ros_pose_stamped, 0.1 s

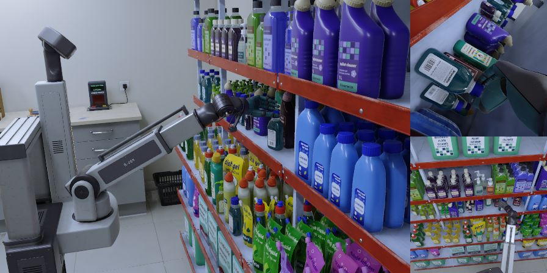R 779 -109 475, 91 -35 -22, 35 94 0, 25, tips 16 28 122, 21 69 123, 4 67 124, -12 61 120, -27 63 108. Base. Camera 167 -1565 832, 21 94 -27, 97 -23 -4
pose: {position: {x: 0.7790, y: -0.1094, z: 0.4745}, orientation: {x: 0.140, y: 0.767, z: -0.113, w: 0.615}}
gripper: {position: 0.0252}
thumb: {thumb_x: 0.0159, thumb_y: 0.0275, thumb_z: 0.1217}
index: {index_x: 0.0211, index_y: 0.0688, index_z: 0.1227}
middle: {middle_x: 0.0044, middle_y: 0.0666, middle_z: 0.1238}
ring: {ring_x: -0.0123, ring_y: 0.0614, ring_z: 0.1196}
little: {little_x: -0.0272, little_y: 0.0630, little_z: 0.1077}
base: {forward: 0.0000, left: 0.0000, turn_left: 0.000}

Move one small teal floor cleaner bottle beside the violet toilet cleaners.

pose: {position: {x: 0.7789, y: -0.1094, z: 0.4750}, orientation: {x: 0.140, y: 0.767, z: -0.113, w: 0.616}}
gripper: {position: 0.0103}
thumb: {thumb_x: 0.0170, thumb_y: 0.0481, thumb_z: 0.1144}
index: {index_x: 0.0202, index_y: 0.0569, index_z: 0.1201}
middle: {middle_x: 0.0047, middle_y: 0.0562, middle_z: 0.1204}
ring: {ring_x: -0.0123, ring_y: 0.0613, ring_z: 0.1196}
base: {forward: 0.0002, left: 0.0001, turn_left: 0.000}
